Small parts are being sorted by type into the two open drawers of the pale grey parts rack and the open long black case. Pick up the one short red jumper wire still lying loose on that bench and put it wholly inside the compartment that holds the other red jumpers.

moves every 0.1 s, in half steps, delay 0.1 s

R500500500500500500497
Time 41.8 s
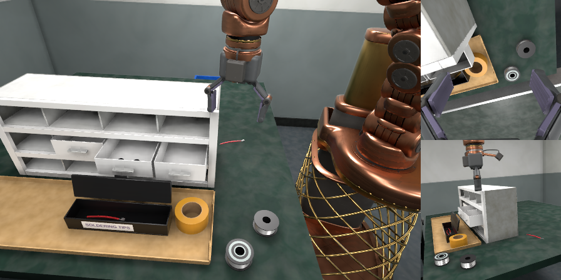C535 R511565364500600500594500466096e564488385

R504496504500502500500
R511492511500506500488
R524486526500512500500
R538484540498518500481
R544492559498524502500
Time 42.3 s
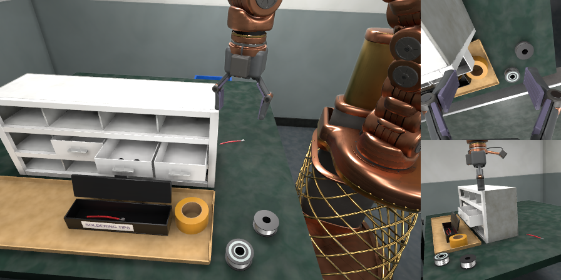C535 R514563368500600500592500460082e566486388

R546504573498530500481
R539522581498532500500
R529538584500530500486
R523552584500528500500
R513558581500526500485
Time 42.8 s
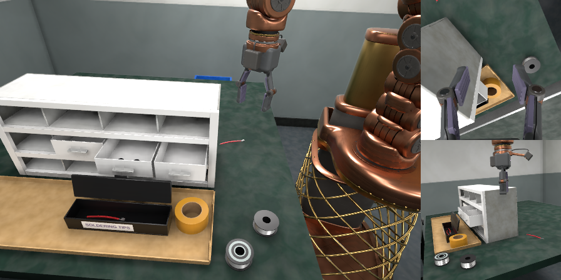C535 R524569388498600498578500437054e577483404

R511562579500524500500
R503566574500524500486
R503570574500526500500
R498572572500526502492
R496574570500524502500
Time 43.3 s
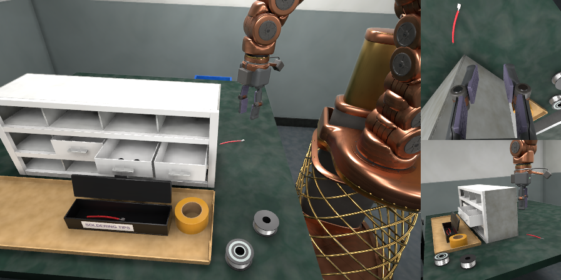C535 R525587409498600498561499421033e576490418

R494578566502524502500
R492578562502526502500
R487576555500526502500
R481568543500524502500
R482560529500522502500
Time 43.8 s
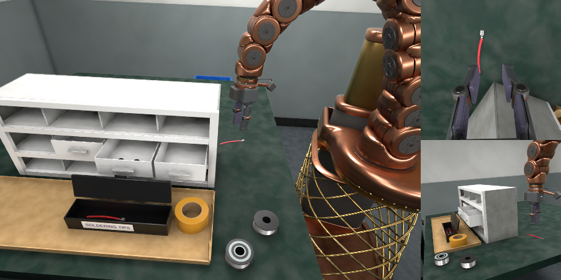C535 R523607425497600497541499409030e568501428

R483542517502516504500
R487526509502510502500
R494514502
R498504500500502502500
hold
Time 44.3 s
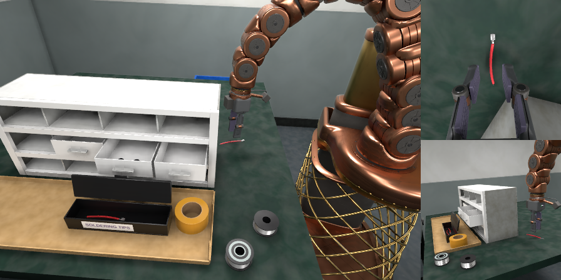C535 R520616428496600498531500405030e562507430

hold
R498502500500500500497
R492508498
R486514495500500500495
R476524493
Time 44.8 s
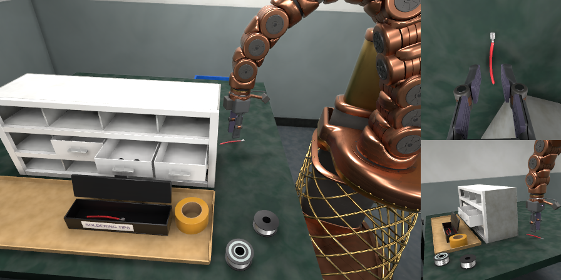C535 R519617428495600498531500405026e561508430

R469532490500500500497
R471534490
R480530495
R490520497
R496510498
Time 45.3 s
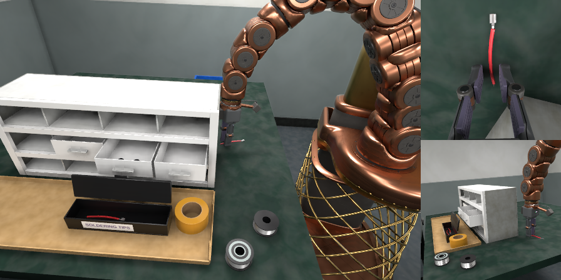C535 R512624426496600498531500405022e553514428

R496510498500500502490
R496510498500500502490
R498510498500500502490
R498510498500500502492
R500510498500500502494
